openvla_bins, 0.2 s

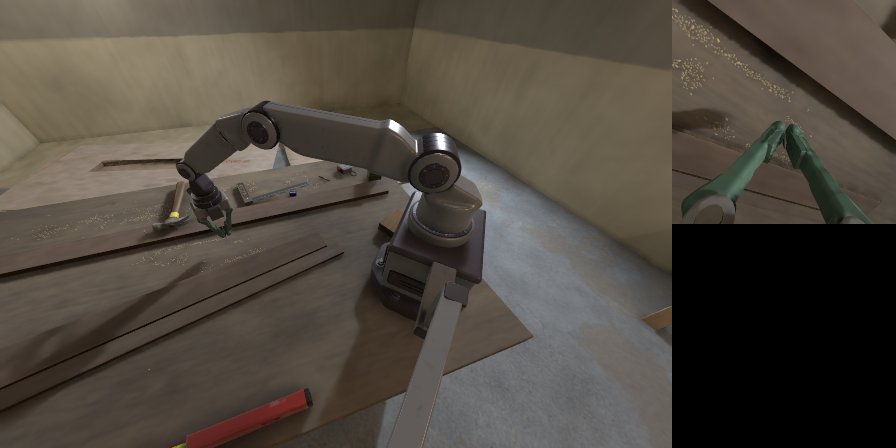R -336 22 674, -1 70 71, 79 -43 43, 0. Camera 549, 0 -70 -71

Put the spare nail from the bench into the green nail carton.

134 122 130 128 129 129 0
